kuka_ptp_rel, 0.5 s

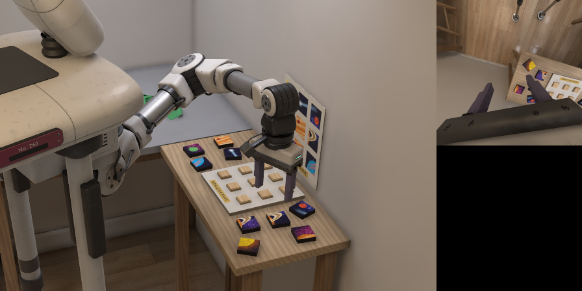R joints -15 106 69 115 67 101 67, 518 -290 258, 0 0 -100, -14 99 0, 70. Torso joints 607. Camera -448 -1127 1126, 59 62 -51, 73 -68 2

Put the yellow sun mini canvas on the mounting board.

PTP_REL {A1 -11.99, A2 -7.09, A3 11.09, A4 10.95, A5 11.12, A6 -7.80, A7 -11.20}
GRIP(69.2)
